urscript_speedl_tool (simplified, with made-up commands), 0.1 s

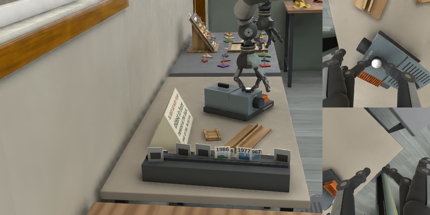R 486 511 2256, 0 100 0, 83 0 56, 27, tips 0 -23 145, 23 99 132, 0 21 147, -23 103 129. L 326 575 1788, 2 100 -1, -98 2 19, 19, tips 0 20 145, 23 -77 145, 0 -17 146, -23 -78 145. Base. Camera 702, -2 34 94, 100 6 0

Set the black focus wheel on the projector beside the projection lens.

right: speedl(in_tool([0.000, 0.000, 0.000, 0.00, 0.00, 0.00]), a=5)
right: rq_move(200)
right: set_thumb([0.000, 0.000, 0.000])
right: set_index([0.000, 0.000, 0.000])
right: set_middle([0.000, 0.000, 0.000])
right: set_ring([0.000, 0.000, 0.000])
left: speedl(in_tool([0.000, 0.000, 0.000, 0.00, 0.00, 0.00]), a=5)
left: rq_move(244)
left: set_thumb([0.000, 0.058, 0.019])
left: set_index([0.000, 0.000, 0.000])
left: set_middle([0.000, -0.075, 0.030])
left: set_ring([0.000, 0.000, 0.000])
set_base([0.000, 0.000, 0.00])
